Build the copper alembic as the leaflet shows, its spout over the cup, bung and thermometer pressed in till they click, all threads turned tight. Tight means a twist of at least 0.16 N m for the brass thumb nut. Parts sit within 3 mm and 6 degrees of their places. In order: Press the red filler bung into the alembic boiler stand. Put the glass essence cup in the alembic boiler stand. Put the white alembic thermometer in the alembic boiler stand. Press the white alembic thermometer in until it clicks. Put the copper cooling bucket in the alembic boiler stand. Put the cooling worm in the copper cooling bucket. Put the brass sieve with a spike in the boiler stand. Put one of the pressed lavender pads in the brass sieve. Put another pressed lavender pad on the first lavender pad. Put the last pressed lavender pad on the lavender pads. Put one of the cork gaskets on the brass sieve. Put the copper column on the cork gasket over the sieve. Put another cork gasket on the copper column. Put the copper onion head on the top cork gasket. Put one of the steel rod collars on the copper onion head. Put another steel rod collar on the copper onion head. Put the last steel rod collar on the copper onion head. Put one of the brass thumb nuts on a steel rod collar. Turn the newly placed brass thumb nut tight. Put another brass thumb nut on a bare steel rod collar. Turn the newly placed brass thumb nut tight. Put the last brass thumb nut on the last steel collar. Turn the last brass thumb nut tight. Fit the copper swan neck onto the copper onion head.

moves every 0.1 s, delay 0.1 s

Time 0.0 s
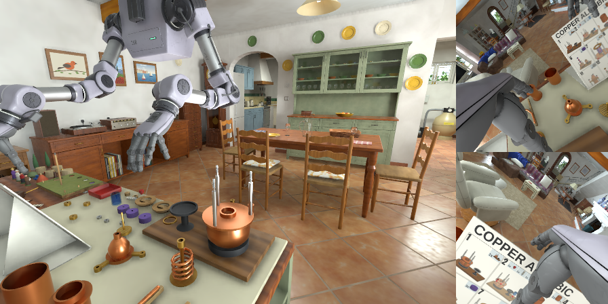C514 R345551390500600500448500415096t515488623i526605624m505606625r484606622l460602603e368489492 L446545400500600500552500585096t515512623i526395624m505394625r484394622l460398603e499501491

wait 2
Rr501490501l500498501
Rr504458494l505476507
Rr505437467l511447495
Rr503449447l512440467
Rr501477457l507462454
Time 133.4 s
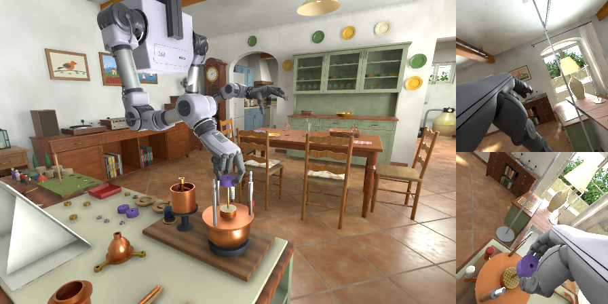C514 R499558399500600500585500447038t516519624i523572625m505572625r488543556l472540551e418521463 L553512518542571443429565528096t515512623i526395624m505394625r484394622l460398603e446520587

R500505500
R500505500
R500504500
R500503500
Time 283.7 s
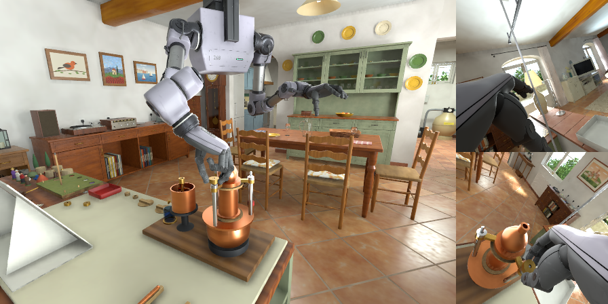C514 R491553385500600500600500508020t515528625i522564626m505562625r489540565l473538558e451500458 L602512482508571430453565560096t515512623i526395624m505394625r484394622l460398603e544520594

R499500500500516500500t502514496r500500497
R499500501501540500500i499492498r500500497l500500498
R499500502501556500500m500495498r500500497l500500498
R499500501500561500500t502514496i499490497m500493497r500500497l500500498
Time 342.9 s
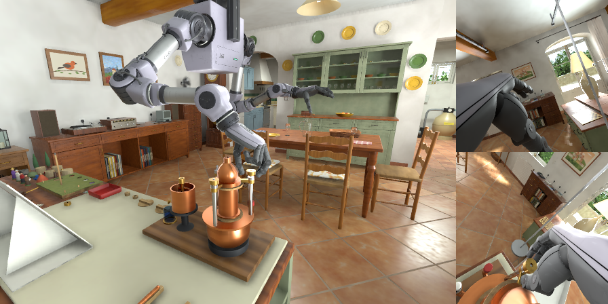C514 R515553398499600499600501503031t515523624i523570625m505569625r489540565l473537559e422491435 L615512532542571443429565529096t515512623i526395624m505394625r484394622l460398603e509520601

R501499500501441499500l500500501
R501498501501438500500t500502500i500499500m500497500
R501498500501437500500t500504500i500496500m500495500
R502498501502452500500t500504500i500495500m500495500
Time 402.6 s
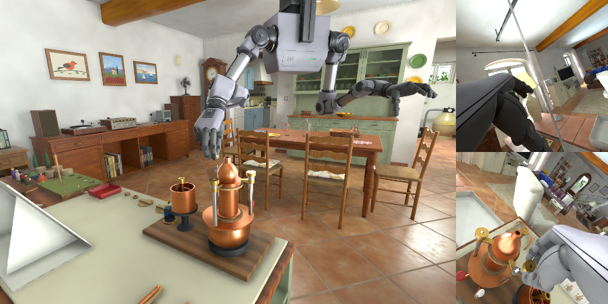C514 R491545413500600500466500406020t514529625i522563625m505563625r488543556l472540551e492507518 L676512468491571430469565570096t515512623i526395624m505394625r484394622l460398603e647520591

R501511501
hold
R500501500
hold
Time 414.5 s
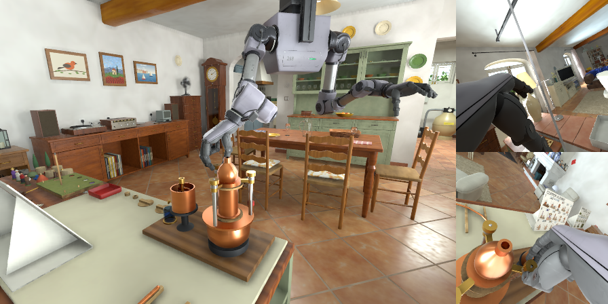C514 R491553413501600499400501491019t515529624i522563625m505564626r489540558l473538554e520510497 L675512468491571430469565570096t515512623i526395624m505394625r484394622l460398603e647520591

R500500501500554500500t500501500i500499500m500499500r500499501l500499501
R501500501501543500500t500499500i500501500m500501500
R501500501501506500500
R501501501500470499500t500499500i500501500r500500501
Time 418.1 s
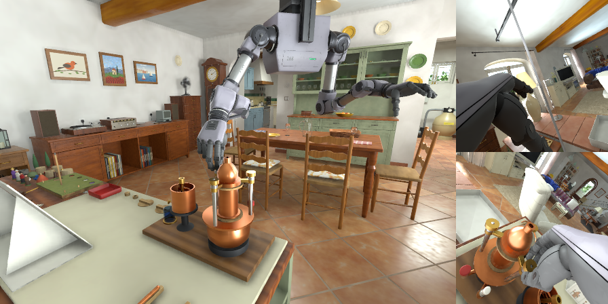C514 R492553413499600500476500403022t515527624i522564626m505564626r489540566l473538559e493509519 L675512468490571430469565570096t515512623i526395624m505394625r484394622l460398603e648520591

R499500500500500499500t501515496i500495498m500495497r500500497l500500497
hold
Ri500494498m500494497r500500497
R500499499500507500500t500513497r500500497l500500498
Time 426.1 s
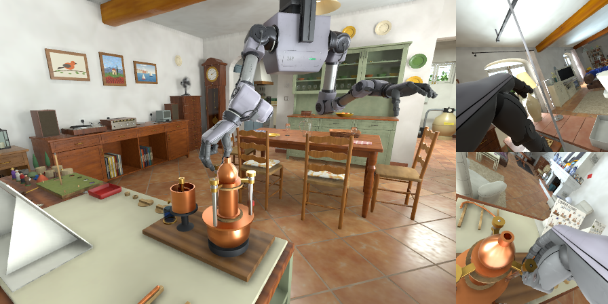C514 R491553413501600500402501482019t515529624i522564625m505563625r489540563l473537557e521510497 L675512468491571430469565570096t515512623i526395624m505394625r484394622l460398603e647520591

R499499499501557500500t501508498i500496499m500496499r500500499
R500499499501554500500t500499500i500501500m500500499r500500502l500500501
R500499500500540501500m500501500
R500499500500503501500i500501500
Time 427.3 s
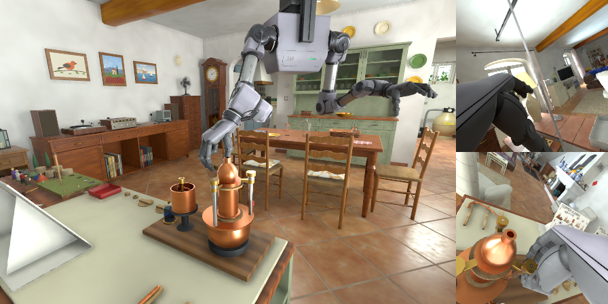C514 R491553413500600501423500436028t515525624i522569626m505568625r489540564l473537558e507513512 L675512468490571430470565570096t515512623i526395624m505394625r484394622l460398603e648520591

R500500499500445499500
R500499500499463499500t500506500i499494500m500495500
Rt500502499i500498499m500499499
Rt500508497i500495498m500497498r500500499
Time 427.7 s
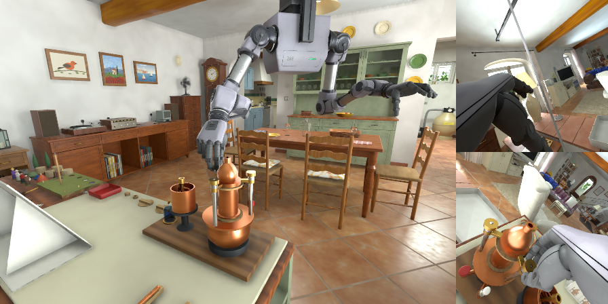C514 R491553413499600501474500403022t515528625i522564626m505564626r489540566l473537559e494509518 L675512468490571430469565570096t515512623i526395624m505394625r484394622l460398603e648520591

R500500499500500499500t501514496i499492497m500493497r500500497l500500498
Rt502518495i499489497m500491497
Rr500500497l500500497
Rr500500497
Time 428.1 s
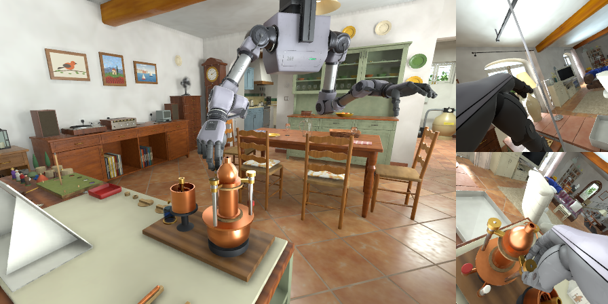C514 R491553413500600500477500403019t515529624i522563625m505563625r489540563l473538557e493508519 L675512468490571430469565570096t515512623i526395624m505394625r484394622l460398603e647520591

Rl500500498
Rr500500497l500500498
R499499499
Rr500501497l500501498
hold
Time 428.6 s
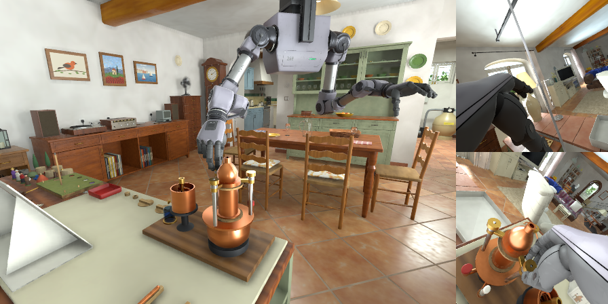C514 R491553413500600500477500403019t515529624i522563626m505563625r489540559l473538554e493508518 L675512468490571430469565570096t515512623i526395624m505394625r484394622l460398603e647520591

Rt501518494i499491497r500501498l500501498
hold
R500499500500511500500
R499499499500532500500t501518495r500501499l500501499
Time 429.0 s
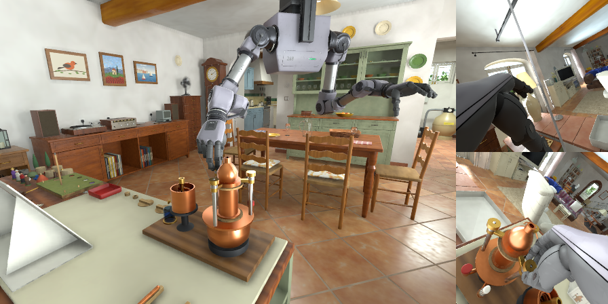C514 R491553413500600500476500403019t515529624i522563625m505563625r488541557l473539552e493508518 L675512468490571430469565570096t515512623i526395624m505394625r484394622l460398603e647520591

R499500499500551501500
R499499499500558501500
R500499500500560501500
R499499500501558501500
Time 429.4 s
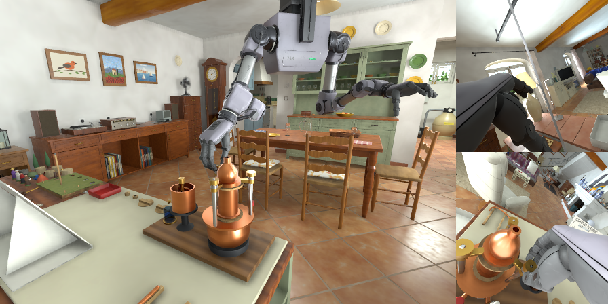C514 R491553413501600499413501451019t514529624i522563625m505563625r488542556l472540551e513513507 L675512468491571430469565570096t515512623i526395624m505394625r484394622l460398603e647520591

R499499500501559501500
R499499500501559501500
R500499500501558501500t502510498i500495499m500496499
R500499500501553500500t500501500i500499500m500499500
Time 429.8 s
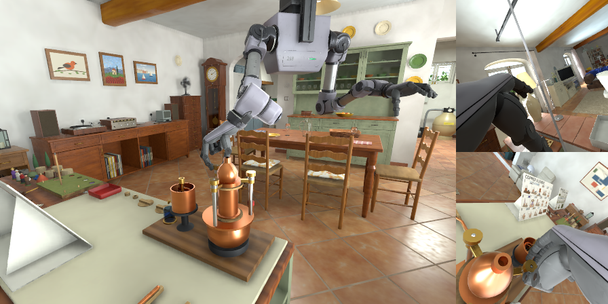C514 R491553413500600500405500532019t513529624i522563625m505563625r488542556l472540551e525503486 L675512468491571430469565570096t515512623i526395624m505394625r484394622l460398603e647520591

R500499500500543500500t500499500i500501500m500501500
R500500500500507501500
R501500500500472500500t501499499i500501499m500500499
R501502502501452500500t500499500i500501500m500499499
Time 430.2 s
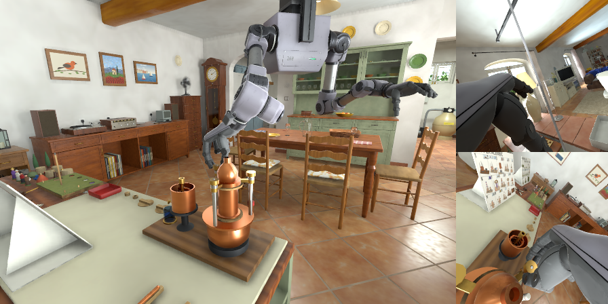C514 R491553413500600500412500547023t513527624i522565625m505566626r488542556l472540551e526499481 L675512468490571430469565570096t515512623i526395624m505394625r484394622l460398603e647520591

R500501501500444500500t500495500i500504500m500504499
R500501500500441500500t501496500i501505500r500499504l500499503
R500501501500441500500t501498500i500504500m500503500r500499505l500499504
R500500500499441500500r500499505l500499505
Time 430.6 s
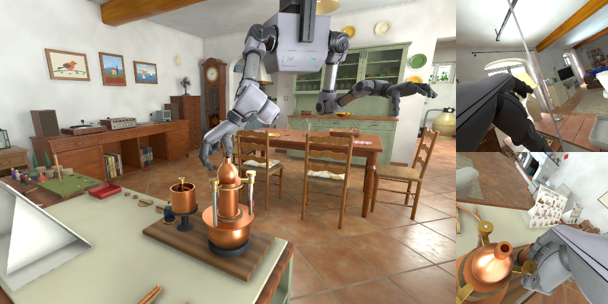C514 R491553413500600501405500469031t514523624i522569625m505569625r488541559l473539554e518512502 L675512468490571430469565570096t515512623i526395624m505394625r484394622l460398603e648520591

R500499501499440499500t501502500i500499500r500499507l500499506
R500499501499440499500t501505500i500496500m500496500
R500499500499442499500t501506500i500495500m500495500
R500499500499474499500t500505500i500495500m500495500
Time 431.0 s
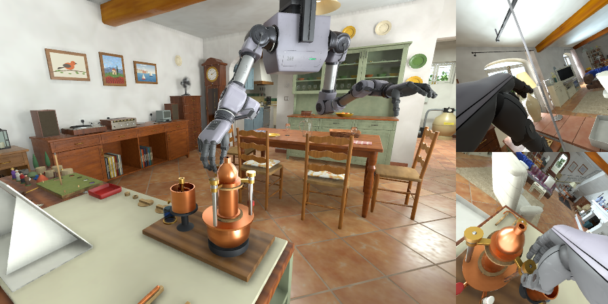C514 R491553413499600501460500408025t515527625i522566625m505566625r489540566l473538560e498511517 L675512468490571430469565570096t515512623i526395624m505394625r484394622l460398603e648520591

R500500500499520499500t500499500i500495500m500495500
R502501499499549499500i500499500m500495500
R501500499500558500500m500495500
R499501500501559501500t500507499i500497499m500498499r500500499l500500499
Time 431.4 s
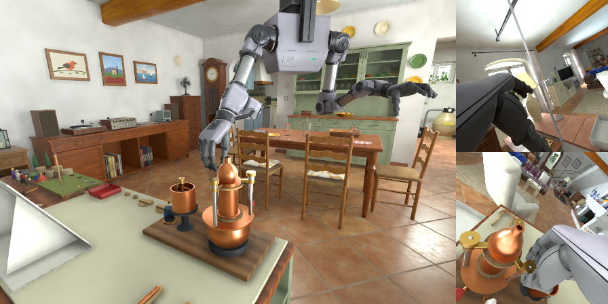C514 R491553413501600500421500438023t515525625i522564626m505563626r489540566l473538560e510513510 L675512468491571430469565570096t515512623i526395624m505394625r484394622l460398603e647520591

R500501500501559501500t501514497i499493498m500495497r500500497l500500497
R501500499500560501500t502520494i499491497m500493496
R500500499500560501500t503516496i499492498r500500498
R500499499500557500500t501506499i500497499m500497499r500500501l500500501
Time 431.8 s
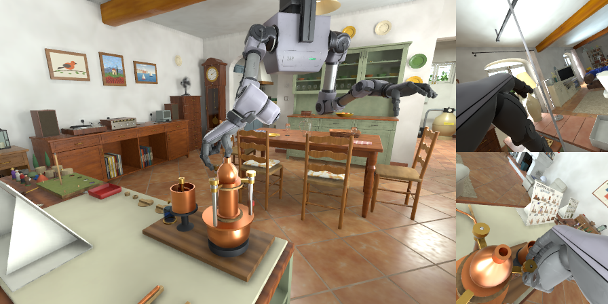C514 R491553413500600500401500517019t514529624i522563625m505563625r489540563l473538557e524506491 L675512468491571430469565570096t515512623i526395624m505394625r484394622l460398603e647520591

R500499499501553500500t500499500i500501500m500500501r500500502l500500502
R500499500501536500500t501498500
R500499500501500500500t501498500i500501500m500500499
R500501501500467500500t501498500i500501500m500500499
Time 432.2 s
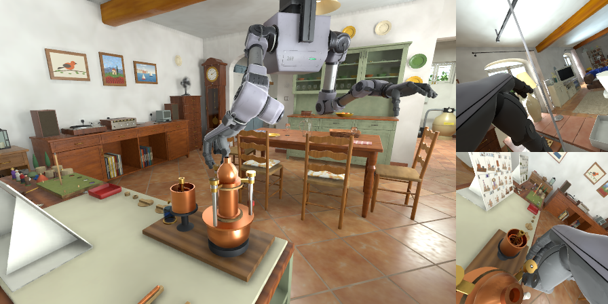C514 R491553412500600500418500557023t514527624i522565625m505565627r489540565l473538559e527495478 L675512468490571430469565570096t515512623i526395624m505394625r484394622l460398603e647520591

R501502501500450500500t500497500i500502500m500501499
R501500500500444500500t500496500i500503500m500503500
R500500500500442500500t500498500m500503499
R500500501499441500500i500503500m500502500
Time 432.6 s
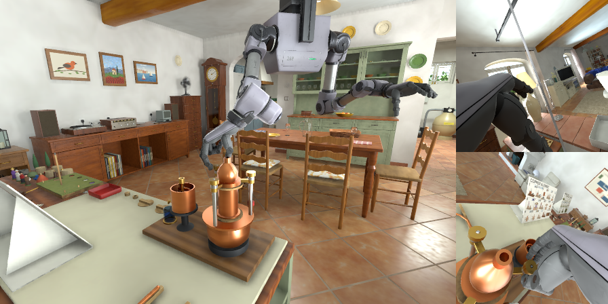C514 R491553413500600501400500495029t514524624i522567625m505567626r489541565l473538559e523507493 L675512468490571430469565570096t515512623i526395624m505394625r484394622l460398603e648520591

R499500501499442500500m500502500
R499500500499441500500t501502500i500498500m500499500r500500501
R500500500500441499500t501506500i500495500m500495500
R500500500500445499500t501505500
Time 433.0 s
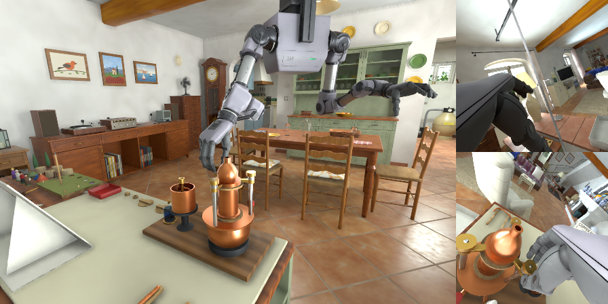C514 R491553413499600501446500416026t515525624i522567625m505567625r489540566l473538559e502512515 L675512468490571430469565570096t515512623i526395624m505394625r484394622l460398603e648520591

R499499500499463499500t500505500i500495500m500495500
R499500500499484499500t500499500i500495500m500499500
Rt500503499i500498499m500498499
Rt500510497i500496498m500495498r500500498l500500499
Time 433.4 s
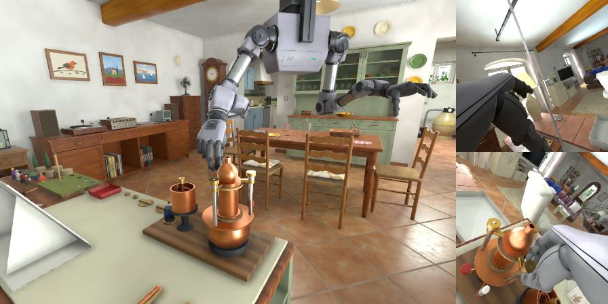C514 R491553413499600500477499403022t515526625i522564626m505564626r489541566l473538559e493509519 L675512468490571430469565570096t515512623i526395624m505394625r484394622l460398603e648520591

Rt501517496i500494498m500493497r500500497l500500497
Rt501518495i499492498m500492497
Rr500500497
R499500500i499492497m500492497r500500497l500500498
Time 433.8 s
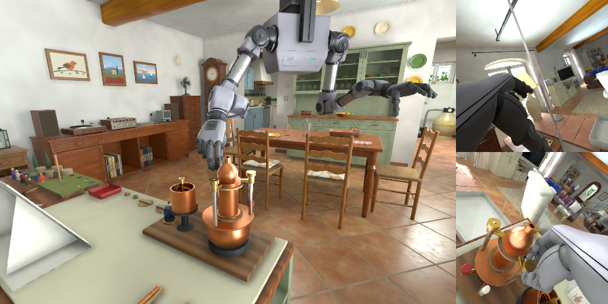C514 R491553413500600500477500403020t516529624i522563625m505563625r489541563l473538556e493508519 L675512468490571430469565570096t515512623i526395624m505394625r484394622l460398603e647520591

Rl500500498
Rr500500497l500500498
Rl500501498
hold
R499500500500511500500r500501497l500501498
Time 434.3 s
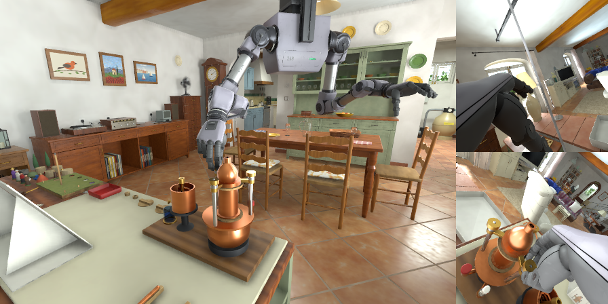C514 R491553413500600500477500403019t516529624i522563625m505563625r488541559l473538553e493508519 L675512468490571430469565570096t515512623i526395624m505394625r484394622l460398603e647520591

R499501499501533499500
R499501499501551499500
R499500499500557500500r500501499l500501499
R499500500500558501500
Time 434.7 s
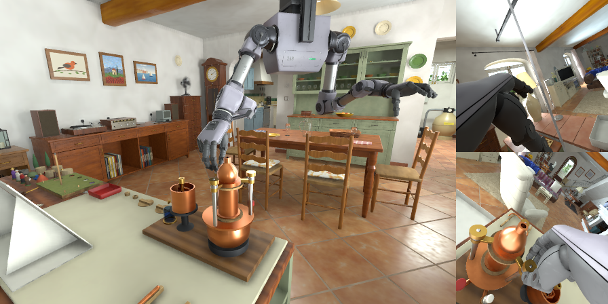C514 R491553413502600500433501426019t515528624i522563625m505562625r488542556l473539552e508513512 L675512468491571430469565570096t515512623i526395624m505394625r484394622l460398603e647520591

R500500500501560501500
R500500500501559501500
R500500500501558501500
R500500500501557501500t502510498i500496500m500496499
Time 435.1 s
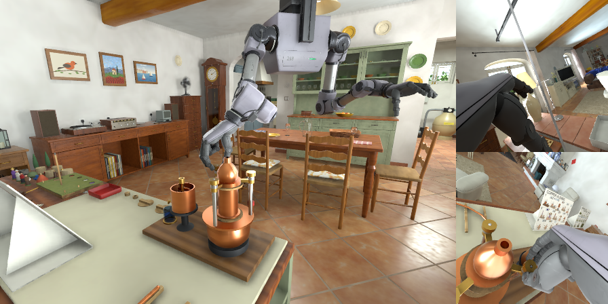C514 R491553413501600499400501501019t514529624i522563625m505563625r488542556l472540551e523507492 L675512468491571430469565570096t515512623i526395624m505394625r484394622l460398603e647520591

R500500500501555501500t500501500i500499500m500499500
R500500500501543500500t500499500i500501500m500500499
R500500500501508500500m500500499
R501501501500470500500t501499500i500501500m500500499
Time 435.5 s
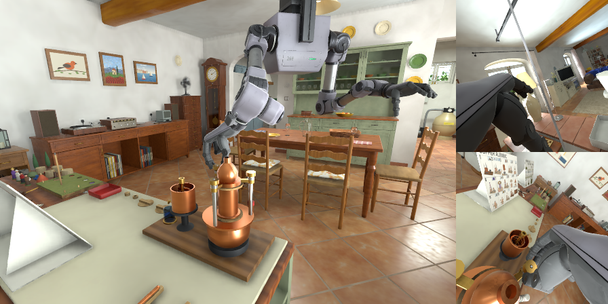C514 R491553413500600500422500563022t513527624i522564625m505565625r488542556l472540551e527495477 L675512468490571430469565570096t515512623i526395624m505394625r484394622l460398603e647520591

R501502502500450500500i500502500m500500499
R500501501500443500500t500497500i500503500m500503500
R500500500500440500500i500503499m500503500
R500501501500440500500i500501500
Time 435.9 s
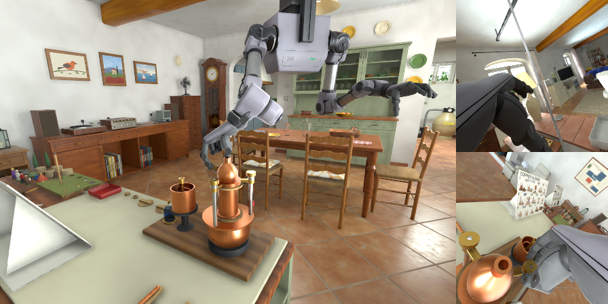C514 R491553413500600500400500509025t514526624i522566625m505566625r488542556l472540551e523507493 L675512468490571430469565570096t515512623i526395624m505394625r484394622l460398603e648520591

R500500500500441500500i500501500m500502500r500499504l500499503
R500499500500440499500t501502500i500502501m500500501r500498510l501498508
R500499500499441499500t501506500i500498501m500496501
R500499500499444499500i500497500r500499506l500499505
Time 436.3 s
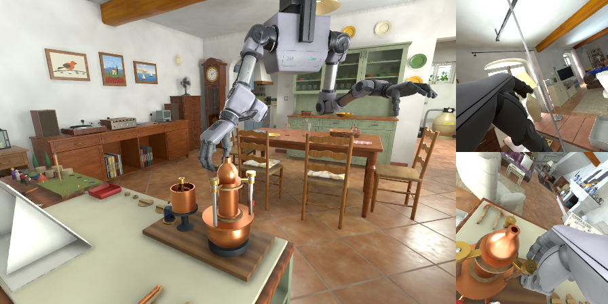C514 R491554413500600501436501423028t514525624i522568625m505568625r489540563l473538556e502512515 L675512468490571430470565570096t515512623i526395624m505394625r484394622l460398603e648520591

R500499500499479499500t500502500i499495500m500494500
R500499499499523499500t500499500i499494500m500494500
R502501499499551499500i500499500m500494500
R501500499500558500500t501503499i500498499m500499499
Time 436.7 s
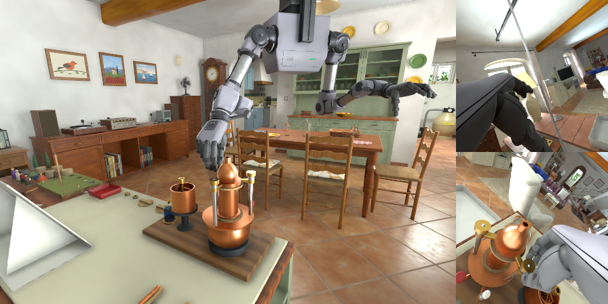C514 R491553413501600500442500418022t514526625i522564626m505562626r489540566l473538559e505513514 L675512468490571430469565570096t515512623i526395624m505394625r484394622l460398603e647520591

R500501500501559500500t501510498i500496498m500495497r500500499l500500499
R501500500501559501500t502516496i499492498m500493496r500500497l500500497
R501500499500560501500t502519495i499491498m500491496
R500500499500560501500t502515496i499493498m500492497r500500498
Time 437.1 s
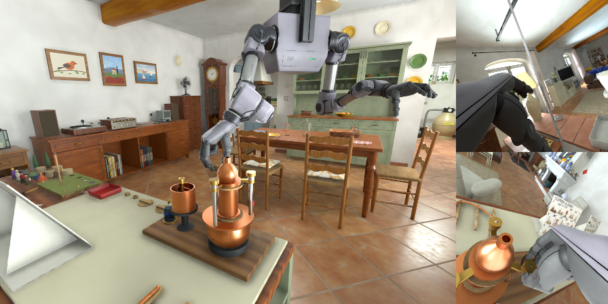C514 R491554413501600500401501489020t514528624i522563625m505562625r489540564l473538557e521509496 L675512468491571430469565570096t515512623i526395624m505394625r484394622l460398603e647520591

R500499499501556500500t501506499i500497499m500497499r500500501l500500501
R500499499501553500500t501499500i500501500m500501500r500500502l500500502
R500499500501530500500i500501500
R500499500500491500500t501498500i500501500
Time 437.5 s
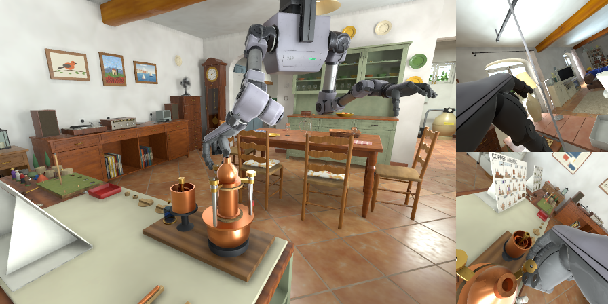C514 R491553413500600499420500561022t514527624i522564625m505564626r489540565l473538558e527494477 L675512468490571430469565570096t515512623i526395624m505394625r484394622l460398603e647520591

R501501501500461500500i500501500m500499499
R501501501500447500500t500497500i500503500m500501499
R500500499500443500500t500497500i500503500m500503500
R499500500500441500500t500498500i500502500m500503500
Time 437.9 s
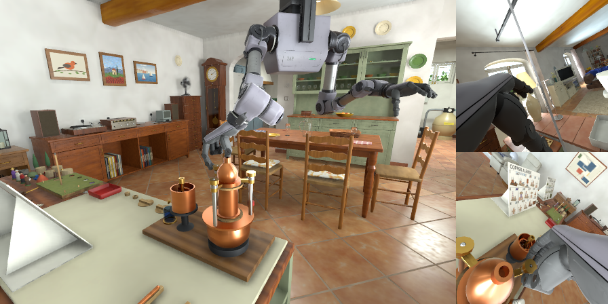C514 R491553413500600500401501510026t514525624i522566625m505565625r489540565l473538558e522508495 L675512468490571430469565570096t515512623i526395624m505394625r484394622l460398603e648520591

R500501501500440500500t501500500i500502500m500503500
R500500500499441500500m500503500l500500501
R500500500499442500500t501503500i500497500m500497500r500500501
R500500500500443499500t500505500i500495500m500495500
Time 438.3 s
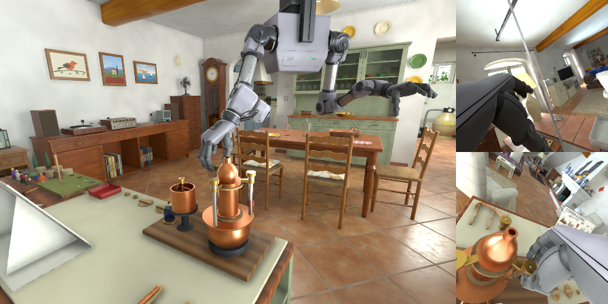C514 R491553413500600500427500432030t515524624i522569625m505569625r489540565l473538559e506513513 L675512468490571430469565570096t515512623i526395624m505394625r484394622l460398603e648520591

R500500500500448499500t500505500i500495500m500495500
R499499500499468499500t500505500i499495500m500494500
Rt500501500i500499500m500499500
Rt500507498i500496498m500497498r500500499l500500499
